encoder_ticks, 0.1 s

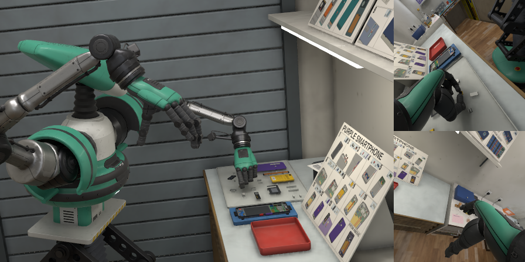R joints 20 118 20 94 -65 83 -167, 414 -413 1301, 0 0 -100, 100 0 0, 96, tips 15 -12 123, 21 106 124, 4 106 125, -13 107 122, -28 104 102. L joints 46 94 -61 95 132 -62 -89, 379 429 868, 1 0 -100, -28 96 0, 0, tips 18 -35 106, 19 -56 108, 6 -44 66, -10 -41 58, -21 -40 53. Torso joints 256. Base. Camera 797 -1554 1650, -26 93 -27, 96 25 -9
2276,3386,2280,3117,1308,2997,148,96,15,-12,123,21,106,124,4,106,125,-13,107,122,-28,104,102,2576,3120,1352,3135,3546,1341,1031,0,18,-35,106,19,-56,108,6,-44,66,-10,-41,58,-21,-40,53,256,0,0,2048

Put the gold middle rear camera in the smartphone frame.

2276,3386,2280,3117,1308,2997,148,96,15,-12,123,21,106,124,4,106,125,-13,107,122,-28,104,102,2578,3121,1354,3135,3547,1338,1032,0,18,-39,105,20,-52,107,6,-44,66,-10,-41,58,-21,-41,52,256,0,0,2048
